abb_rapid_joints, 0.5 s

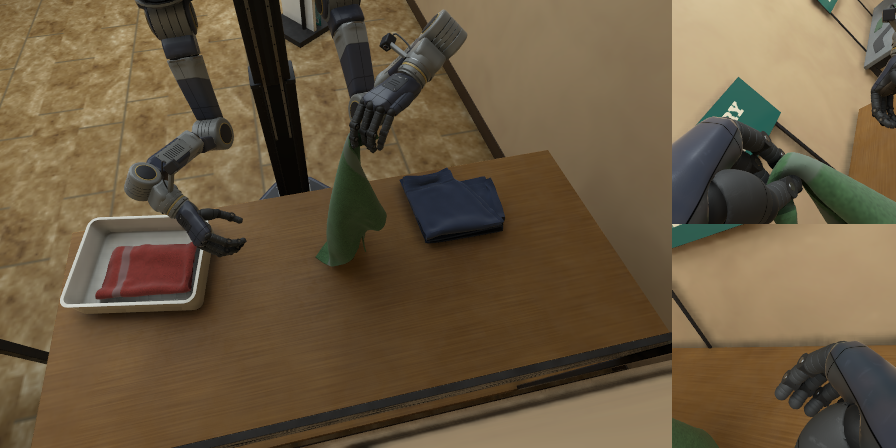R joints -3 33 27 82 44 -88 2, 581 -141 332, -3 82 -57, 100 3 0, 45, tips 15 17 124, 21 77 125, 4 77 125, -12 77 122, -27 80 109. L joints 9 60 14 89 53 -111 -46, 556 171 542, 35 -32 -88, -40 80 -45, 0, tips 24 -57 120, 21 -74 125, 5 -46 125, -13 -56 122, -28 -58 109. Torso joints 760. Base. Camera 1041 16 1079, -50 9 -86, 20 98 -1
T_ROB_R: MoveAbsJ [-2.7,32.6,27.3,81.7,44.2,-87.5,2.0], vmax, fine, tool0;
T_ROB_R: g_MoveTo 45.4;
T_ROB_R: Set_thumb [14.9,16.7,124.4];
T_ROB_R: Set_index [21.1,76.8,125.0];
T_ROB_R: Set_middle [3.9,77.4,124.9];
T_ROB_R: Set_ring [-12.4,77.4,121.5];
T_ROB_R: Set_little [-27.2,79.6,109.0];
T_ROB_L: MoveAbsJ [8.9,60.5,14.4,89.4,52.8,-111.2,-45.7], vmax, fine, tool0;
T_ROB_L: g_MoveTo 0.0;
T_ROB_L: Set_thumb [24.4,-57.2,120.3];
T_ROB_L: Set_index [20.7,-74.1,125.3];
T_ROB_L: Set_middle [5.0,-45.8,125.0];
T_ROB_L: Set_ring [-12.6,-56.2,121.8];
T_ROB_L: Set_little [-28.0,-58.4,109.2];
Set_torso [759.5];
Set_base [0.0,0.0,0.0];

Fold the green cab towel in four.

T_ROB_R: MoveAbsJ [-2.7,32.5,27.3,81.8,44.3,-87.6,2.0], vmax, fine, tool0;
T_ROB_R: g_MoveTo 45.6;
T_ROB_R: Set_thumb [15.0,16.5,124.4];
T_ROB_R: Set_ring [-12.4,77.5,121.5];
T_ROB_R: Set_little [-27.2,79.7,109.0];
T_ROB_L: MoveAbsJ [9.0,60.5,14.4,89.5,52.8,-111.3,-45.6], vmax, fine, tool0;
T_ROB_L: Set_thumb [18.2,-67.3,114.7];
T_ROB_L: Set_index [20.8,-66.3,124.0];
T_ROB_L: Set_middle [5.1,-40.3,122.4];
T_ROB_L: Set_ring [-12.6,-57.0,121.8];
T_ROB_L: Set_little [-27.9,-58.4,109.2];
